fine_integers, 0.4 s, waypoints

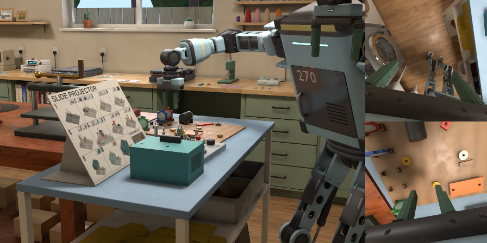R 383 -598 915, 0 1 -100, -61 79 1, 39. L 333 313 1198, 0 0 -100, 15 -99 0, 110. Base. Camera 1175 1206 1282, -42 -88 -22, -90 43 0
38349,-59843,91543,-10117,29711,149,3863,33265,31331,119795,31300,2337,-32,11000,0,0,0

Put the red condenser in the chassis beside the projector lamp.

33432,-75607,90858,-10055,29711,79,3863,33261,31331,119794,31304,2337,-34,11000,-2,-1,-1
